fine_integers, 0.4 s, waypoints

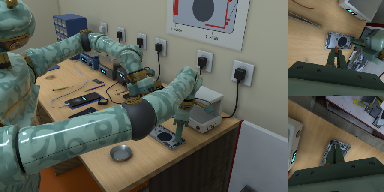R 639 -25 21, -14 -6 -99, -47 -87 12, 5. L 567 80 80, 18 -42 -89, 37 -81 45, 10. Base. Camera 346 -630 529, 24 85 -46, 96 -28 -2
63916,-2543,2140,29500,-7539,-1886,477,56704,7998,8013,26146,5713,1289,965,0,0,0

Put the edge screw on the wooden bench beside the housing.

63914,-2555,2185,29501,-7537,-1883,738,56620,8022,7833,26188,5716,1274,0,9,2,3
